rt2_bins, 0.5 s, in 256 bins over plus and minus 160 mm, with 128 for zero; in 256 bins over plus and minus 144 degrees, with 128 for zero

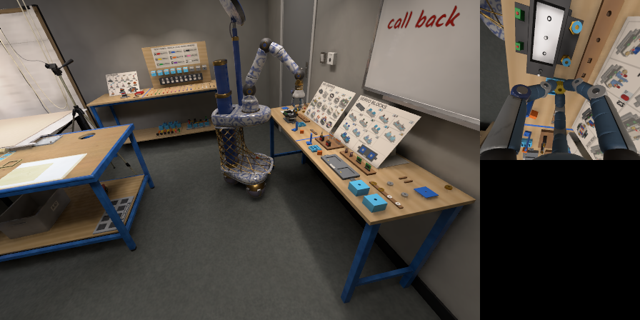R 453 -22 838, 2 1 -100, 99 11 2, 14, tips 0 -14 146, 13 7 147, -14 8 146. Base. Camera 429 -1674 1392, -25 81 -53, 97 24 -9

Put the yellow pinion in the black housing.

0 82 162 109 128 128 117 255 128 128 128 128 128 128 128 128 128 128 128 128
